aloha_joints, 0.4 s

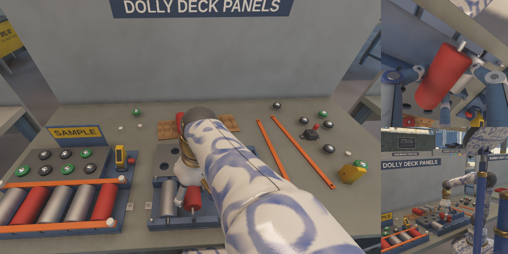R joints 17 -24 35 131 20 68 -82, 270 141 938, 1 9 -100, 0 100 9, 61, tips 0 -37 147, 33 21 147, -33 21 147. Torso joints 388. Base. Camera 22 147 1417, 73 -3 -69, -5 -100 0
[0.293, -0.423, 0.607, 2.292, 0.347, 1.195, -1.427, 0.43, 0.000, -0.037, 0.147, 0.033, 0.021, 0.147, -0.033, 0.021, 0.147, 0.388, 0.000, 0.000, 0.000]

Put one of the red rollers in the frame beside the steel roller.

[0.287, -0.425, 0.607, 2.308, 0.347, 1.189, -1.428, 0.32, 0.000, -0.021, 0.142, 0.028, 0.011, 0.145, -0.029, 0.011, 0.145, 0.388, 0.000, 0.000, 0.000]
